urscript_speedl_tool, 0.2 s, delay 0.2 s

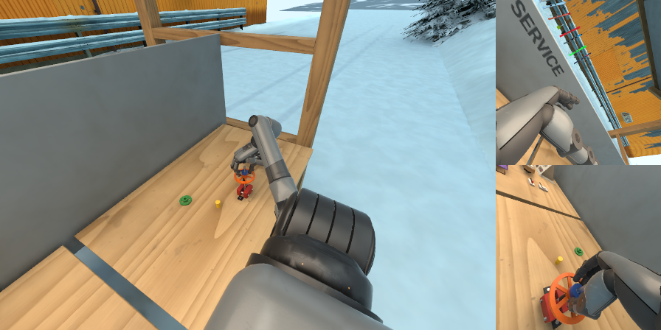R -15 565 617, 0 100 0, -99 0 -16, 30, tips 17 24 123, 26 70 125, 6 70 124, -13 40 66. L -577 78 -137, 18 -10 98, 93 -30 -20, 96, tips 17 13 122, 29 -106 123, 6 -107 125, -18 -107 121. Base. Head -62 41. Camera 706, 0 65 76, 100 0 0

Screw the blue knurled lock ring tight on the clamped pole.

speedl(in_tool([0.006, -0.008, -0.003, 0.01, 0.05, -1.01]), a=5) # right
rq_move(177) # right
set_thumb([0.000, 0.000, 0.000]) # right
set_index([0.000, 0.000, 0.000]) # right
set_middle([0.000, 0.000, 0.000]) # right
set_ring([0.000, 0.000, 0.000]) # right
speedl(in_tool([0.000, 0.000, 0.000, 0.00, 0.00, 0.00]), a=5) # left
rq_move(0) # left
set_thumb([0.000, 0.000, 0.000]) # left
set_index([0.000, 0.000, 0.000]) # left
set_middle([0.000, 0.000, 0.000]) # left
set_ring([0.000, 0.000, 0.000]) # left
set_base([0.000, 0.000, 0.00])
set_head([0.00, 0.00])
